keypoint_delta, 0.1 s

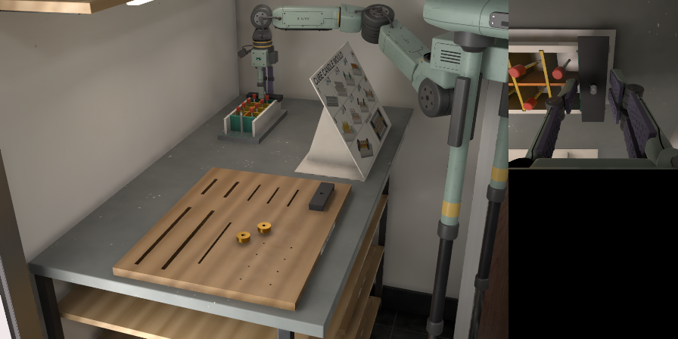R 14 603 1924, 1 100 0, 35 -1 94, 42. Base. Camera 690, -1 42 91, 100 3 0

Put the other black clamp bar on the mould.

R500490500500500500500500500 B500500500
